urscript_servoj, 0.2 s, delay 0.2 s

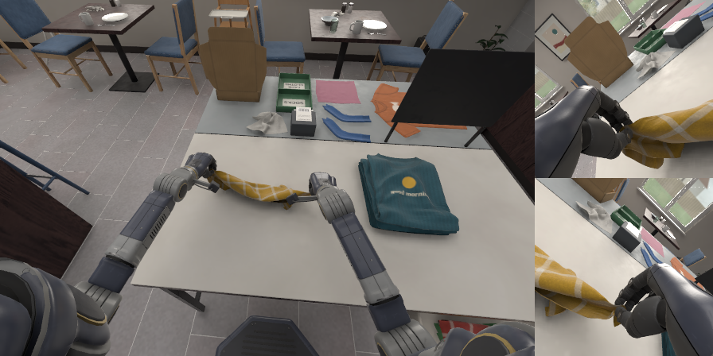R joints 30 14 -53 91 -10 -53 28, 551 -111 925, 23 1 -97, 97 4 23, 0, tips 15 44 121, 21 56 125, 3 57 124, -13 53 122, -28 55 109. L joints 62 32 -76 80 24 -29 7, 611 256 930, 39 -4 -92, -92 11 -39, 0, tips 16 -44 122, 21 -57 125, 5 -55 125, -12 -51 122, -28 -53 109. Torso joints 706. Base. Head 5 52. Camera 108 7 1560, 61 5 -79, 9 -100 0
servoj([0.5291, 0.2497, -0.9310, 1.5894, -0.1669, -0.9284, 0.4805]) # right
rq_move(255) # right
set_thumb([0.015, 0.044, 0.121]) # right
set_index([0.021, 0.056, 0.125]) # right
set_middle([0.003, 0.057, 0.124]) # right
set_ring([-0.013, 0.053, 0.122]) # right
set_little([-0.028, 0.055, 0.109]) # right
servoj([1.0906, 0.5510, -1.3235, 1.3948, 0.4181, -0.5054, 0.1290]) # left
rq_move(255) # left
set_thumb([0.016, -0.044, 0.122]) # left
set_index([0.021, -0.057, 0.125]) # left
set_middle([0.005, -0.055, 0.125]) # left
set_ring([-0.012, -0.051, 0.122]) # left
set_little([-0.028, -0.053, 0.109]) # left
set_torso([0.706])
set_base([0.000, 0.000, 0.0000])
set_head([0.0873, 0.9066])

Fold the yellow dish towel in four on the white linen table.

servoj([0.5433, 0.3152, -0.9455, 1.6645, -0.1567, -0.9617, 0.4916]) # right
rq_move(254) # right
set_thumb([0.017, 0.056, 0.116]) # right
set_index([0.020, 0.046, 0.121]) # right
set_middle([0.004, 0.053, 0.122]) # right
servoj([1.0388, 0.6254, -1.2729, 1.4445, 0.4604, -0.5634, 0.1534]) # left
set_thumb([0.018, -0.057, 0.116]) # left
set_index([0.020, -0.045, 0.121]) # left
set_middle([0.005, -0.051, 0.123]) # left
set_ring([-0.012, -0.052, 0.122]) # left
set_base([0.000, 0.000, 0.0001])
